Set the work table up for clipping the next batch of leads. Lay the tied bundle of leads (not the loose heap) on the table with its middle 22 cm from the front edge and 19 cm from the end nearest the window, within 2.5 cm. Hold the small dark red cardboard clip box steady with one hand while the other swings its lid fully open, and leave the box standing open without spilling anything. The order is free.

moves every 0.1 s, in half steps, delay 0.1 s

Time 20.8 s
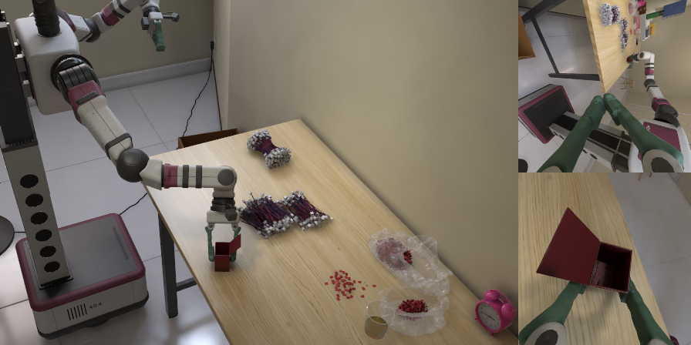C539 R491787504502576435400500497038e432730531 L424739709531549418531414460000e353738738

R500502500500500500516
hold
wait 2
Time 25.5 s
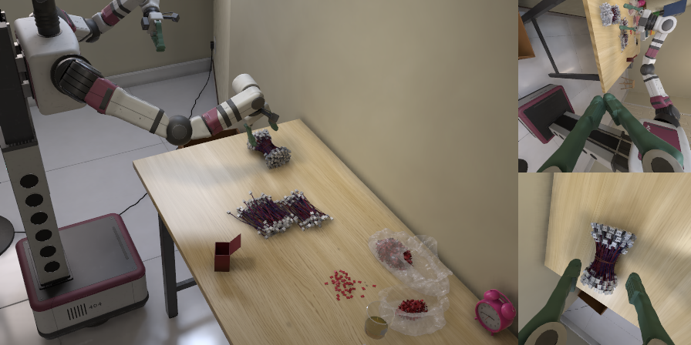C539 R518768623531593521423537448073e455734578 L424739708531549418531414460000e353739738

R519562515
R519558515499502499494
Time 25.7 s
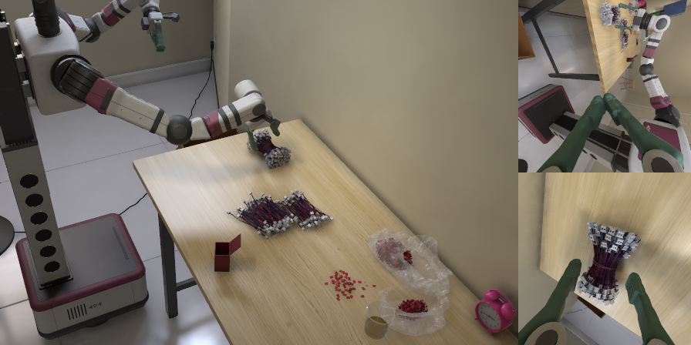C539 R521775625531593521422537449073e454736581 L424739708531549418531414460000e353739738

R515546511 L500500500
R510528508
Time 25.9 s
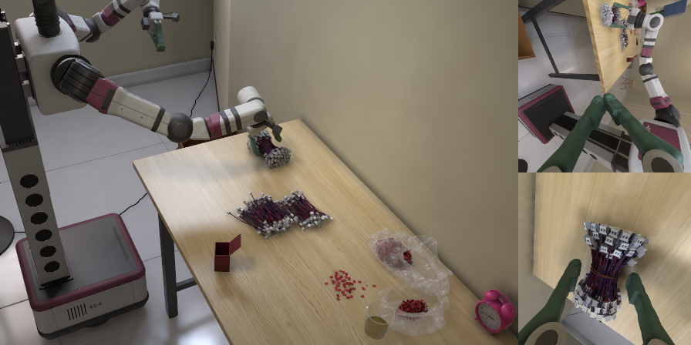C539 R522782627531593520422537449073e454736584 L425739709531549418531414460000e353739738

R504512502501500499500
hold
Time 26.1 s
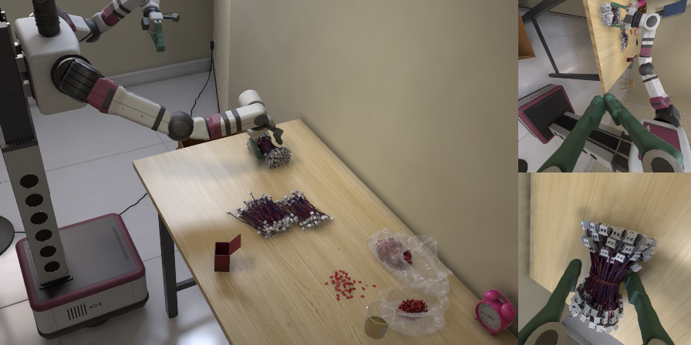C539 R523784627531593520422537449069e454736586 L425739709531549418531414460000e353739738

hold
R500498500500500500476
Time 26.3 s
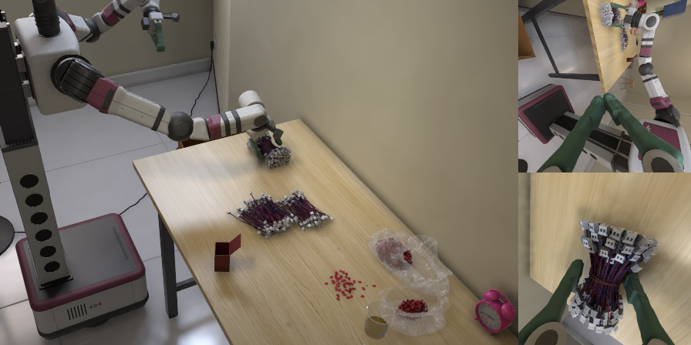C539 R523784627531593520422538450067e454736585 L425739708531549418531414460000e353739738

hold
R500500500
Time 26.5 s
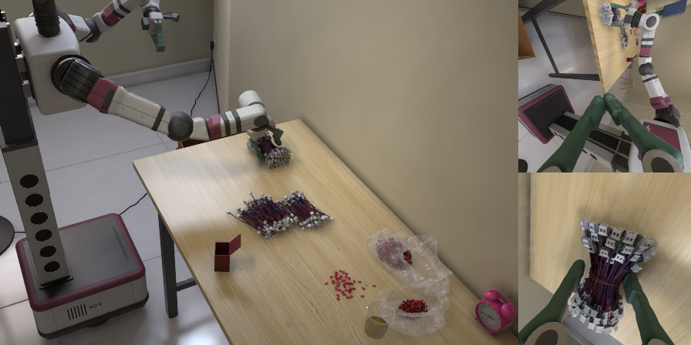C539 R523784627531593520422537450059e454736585 L425739708531549418531414460000e353739738

hold
hold
